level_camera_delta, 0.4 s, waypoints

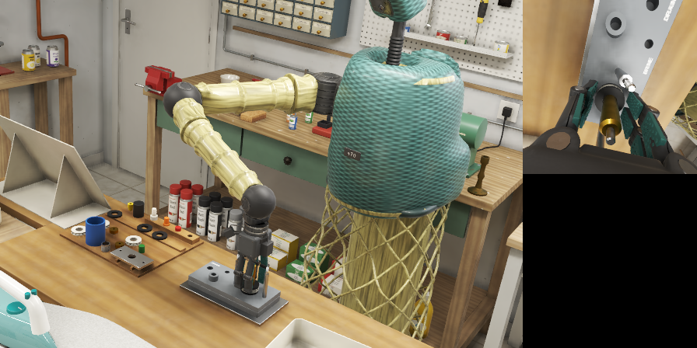R 62 966 1540, 0 100 0, 56 0 83, 51. Camera 1042, 4 39 92, 100 -9 0

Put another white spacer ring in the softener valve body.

R500493500500500500505
